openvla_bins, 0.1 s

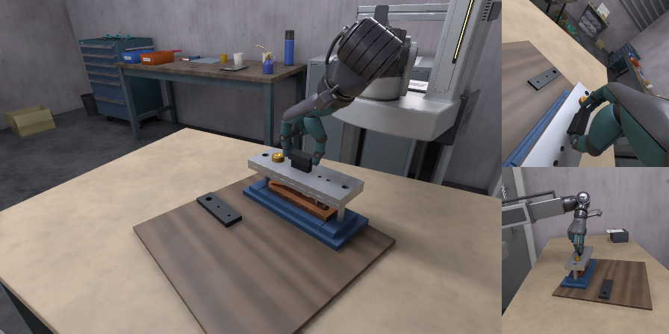R 103 -27 586, 10 85 51, -68 -32 66, 51, tips 15 14 122, 25 80 123, 7 80 123, -8 29 64, -17 31 56. Base. Camera 407, -3 -88 -48

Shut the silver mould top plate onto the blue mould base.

128 130 129 127 128 128 101 128 128 128 128 128 128 128 128 128 128 128 128 128 128 128 128 128 128
